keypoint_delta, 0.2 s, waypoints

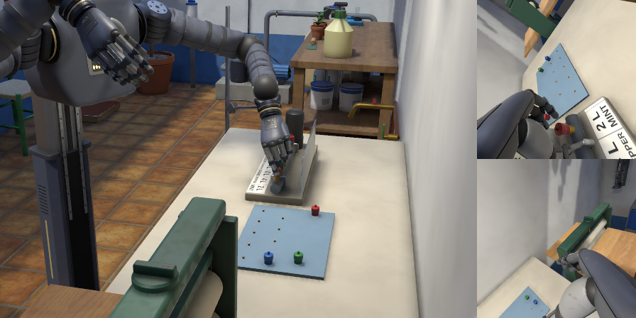R -179 247 1138, 71 67 23, 21 11 -97, 96, tips 15 -12 123, 21 106 124, 4 106 125, -13 107 122, -28 104 102. L 110 607 1488, 28 96 -5, 9 2 100, 29, tips 15 -17 124, 15 -77 126, 7 -43 74, -10 -40 65, -22 -39 58. Base. Camera 696, 0 36 93, 100 -1 0

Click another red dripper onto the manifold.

R500500500 L500488500t500500500i500500500m500500499r500500500l501500502 B500500500
